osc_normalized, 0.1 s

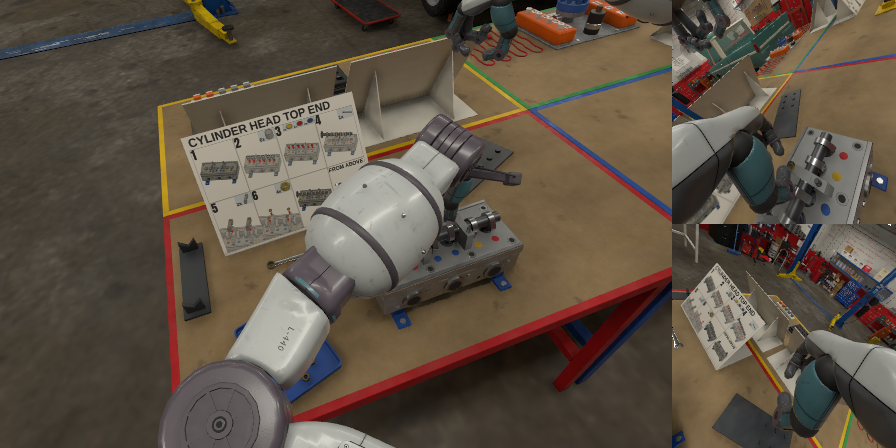R 797 -257 365, 0 0 -100, 98 20 -1, 13, tips 24 35 134, 26 82 135, 9 55 92. L 651 -58 170, 0 0 -100, -59 81 0, 9, tips 24 -38 133, 26 -79 135, 9 -54 92. Base. Camera 308 427 752, 58 -35 -73, -59 -80 -9

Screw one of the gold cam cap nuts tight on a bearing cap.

[0.000, 0.000, 0.000, 0.000, 0.000, 0.000, 0.78, 0.000, 0.000, 0.000, 0.000, 0.000, 0.000, 0.000, 0.000, 0.000, -0.006, -0.001, -0.002, -0.001, 0.002, 0.111, 0.86, 0.000, 0.000, 0.000, 0.000, 0.000, 0.000, 0.000, 0.000, 0.000, 0.000, 0.000, 0.000]
